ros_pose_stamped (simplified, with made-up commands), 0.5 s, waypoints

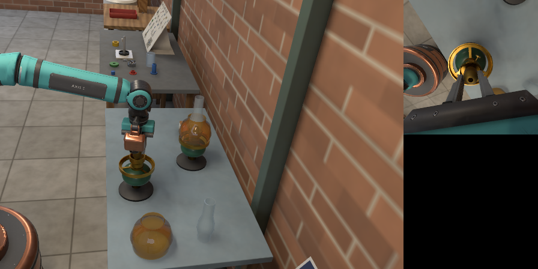R 700 -1 195, 0 0 -100, 98 -17 0, 32. Camera 640 -1145 1001, 21 82 -53, 98 -17 12
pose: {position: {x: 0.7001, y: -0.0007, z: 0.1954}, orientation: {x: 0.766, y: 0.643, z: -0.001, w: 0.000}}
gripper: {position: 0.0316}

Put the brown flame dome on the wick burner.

pose: {position: {x: 0.6999, y: -0.0006, z: 0.1831}, orientation: {x: 0.766, y: 0.643, z: -0.001, w: 0.001}}
gripper: {position: 0.0001}
